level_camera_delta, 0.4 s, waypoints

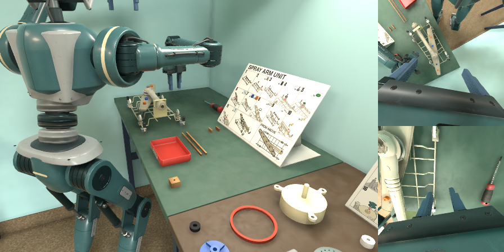R -70 328 1181, 0 100 0, 76 0 65, 40. L -273 -27 1121, -2 100 0, -94 -2 35, 110. Base. Camera 466, 0 42 91, 100 0 0

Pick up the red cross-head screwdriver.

R634544538500521500500 L500500500 B500500500
